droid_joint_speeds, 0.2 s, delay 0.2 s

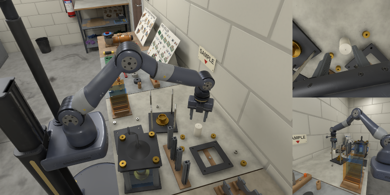R joints 9 54 56 0 71 -68, 637 -90 965, 0 0 -100, 85 -52 0, 55. Torso joints 535. Base. Camera 257 -685 1652, 16 76 -63, 97 -24 -5

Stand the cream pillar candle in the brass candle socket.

[0.02, 0.05, -0.05, 0.02, 0.02, 0.00, 0.50, 0.000, 0.000, 0.000, 0.00]
